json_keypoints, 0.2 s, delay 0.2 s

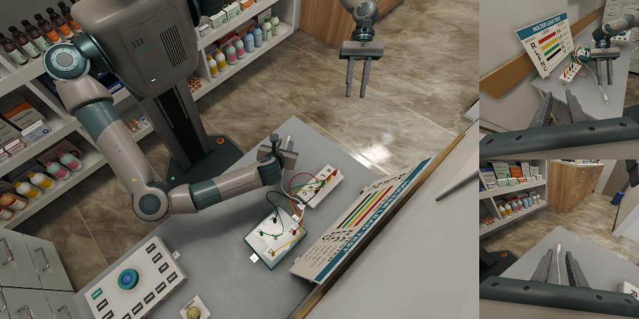R 496 186 53, -37 71 -60, 89 46 1, 33. L 586 425 197, 50 -65 -57, -79 -61 0, 34. Base. Camera 840 -233 874, -44 26 -86, 66 74 -11
{"right": {"points": [540.3, 100.4, 124.7, 472.5, 173.6, 52.8, 519.9, 198.3, 53.1]}, "left": {"points": [525.9, 502.9, 266.2, 564.5, 408.6, 197.4, 607.1, 441.4, 197.4]}, "base": [0.0, 0.0, 0.000]}

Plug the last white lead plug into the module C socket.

{"right": {"points": [541.4, 98.2, 124.7, 473.7, 171.3, 52.7, 521.1, 196.0, 53.0]}, "left": {"points": [526.2, 500.5, 265.9, 564.8, 406.2, 197.0, 607.4, 439.1, 196.9]}}
